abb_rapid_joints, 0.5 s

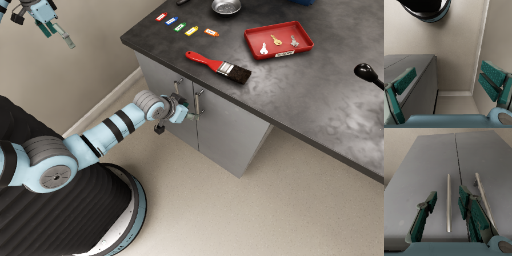R joints 22 11 60 12 -48 -3, 533 -306 780, 56 -3 -83, 6 100 0, 46. L joints 34 0 81 0 -115 0, 455 212 906, 0 0 -100, 0 100 0, 120. Torso joints 419. Camera 252 -581 1383, 34 33 -88, 60 -80 -6
T_ROB_R: MoveAbsJ [21.5,11.4,60.0,12.4,-47.7,-2.8], vmax, fine, tool0;
T_ROB_R: g_MoveTo 45.6;
T_ROB_L: MoveAbsJ [33.8,-0.1,81.4,-0.1,-115.1,0.0], vmax, fine, tool0;
T_ROB_L: g_MoveTo 120.0;
Set_torso [419.0];

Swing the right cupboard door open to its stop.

T_ROB_R: MoveAbsJ [33.5,9.6,33.5,14.3,-27.7,-8.6], vmax, fine, tool0;
T_ROB_R: g_MoveTo 0.0;
T_ROB_L: MoveAbsJ [33.9,-0.1,81.4,-0.1,-115.2,0.0], vmax, fine, tool0;
